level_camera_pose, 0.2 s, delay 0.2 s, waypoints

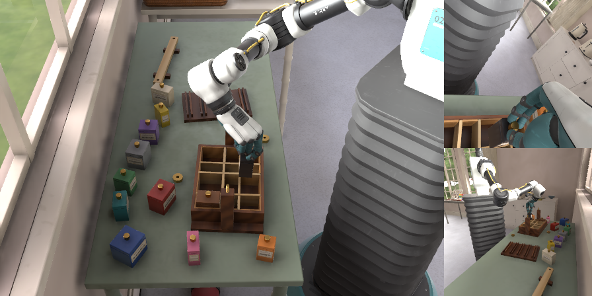R 65 870 873, 3 100 -3, 82 -4 -58, 7, tips 15 34 124, 24 56 126, 6 56 125, -10 42 58, -22 41 53. Base. Camera 1030, 0 70 71, 100 0 0
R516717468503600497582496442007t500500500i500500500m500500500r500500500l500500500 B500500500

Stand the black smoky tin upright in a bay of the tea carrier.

R507721479503600497584496446000t501508498i499495498m500498499
